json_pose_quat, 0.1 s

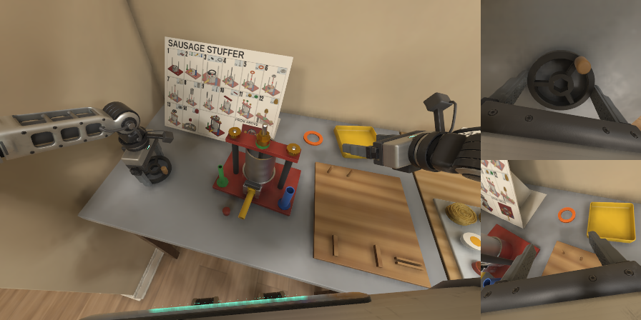R 402 -331 176, 73 18 -66, 24 -97 0, 90. L 476 248 19, 0 0 -100, -99 16 0, 103. Base. Head -4 54. Camera 113 -5 529, 59 -4 -81, -7 -100 0
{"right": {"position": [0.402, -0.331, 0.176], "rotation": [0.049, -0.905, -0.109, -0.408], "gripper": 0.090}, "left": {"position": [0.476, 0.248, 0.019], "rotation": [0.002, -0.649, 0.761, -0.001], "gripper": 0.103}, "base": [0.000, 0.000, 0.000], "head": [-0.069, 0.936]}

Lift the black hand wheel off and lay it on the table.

{"left": {"position": [0.476, 0.248, 0.012], "rotation": [0.002, -0.649, 0.760, -0.002], "gripper": 0.093}}
